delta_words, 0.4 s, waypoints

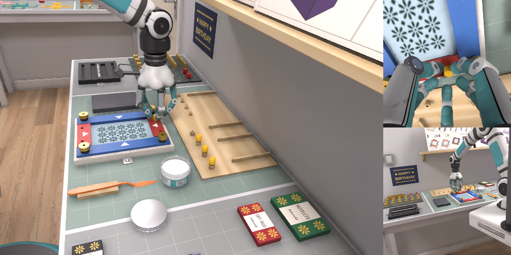R -79 413 712, 0 100 0, 78 0 63, 28, tips 0 -22 146, 21 -7 146, 13 18 147, -13 18 146, -21 -7 146. Base. Camera 462, 3 55 84, 100 -6 0

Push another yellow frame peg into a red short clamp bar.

R right 87 up 8 near 64 tipaway 0 open 1t500501500i500500500m500500500r500501500l500500500 B500500500
